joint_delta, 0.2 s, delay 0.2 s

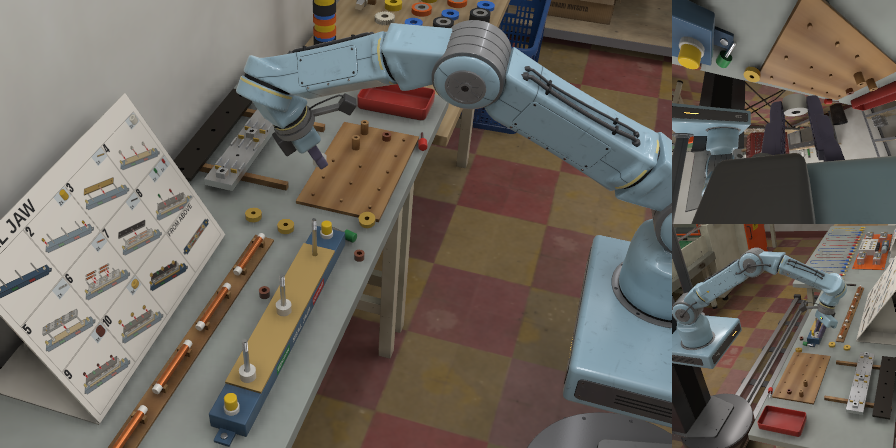R joints -9 54 -11 60 -41 105 -72, 659 -4 120, -32 -29 -90, 67 -74 0, 22. Torso joints 505. Base. Camera 238 1097 1003, 25 -71 -66, -94 -33 0

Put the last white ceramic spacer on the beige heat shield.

R433491495488539594640492
